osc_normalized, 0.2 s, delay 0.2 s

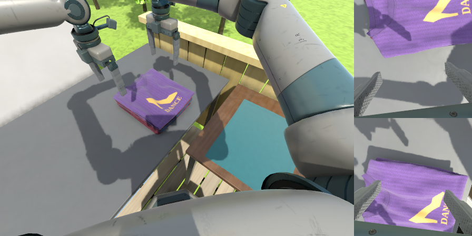R 751 -86 1029, 0 1 -100, -76 -65 -1, 128. L 599 150 1033, 0 0 -100, -75 -66 0, 128. Base. Head -12 55. Camera 124 -15 1419, 56 -12 -82, -21 -98 0

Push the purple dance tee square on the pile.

[-0.003, -0.022, -0.007, 0.048, 0.014, -0.093, -0.94, 0.000, 0.000, 0.000, 0.000, 0.000, 0.000, -1.00, 0.000, 0.000, 0.000, 0.000, 0.000]
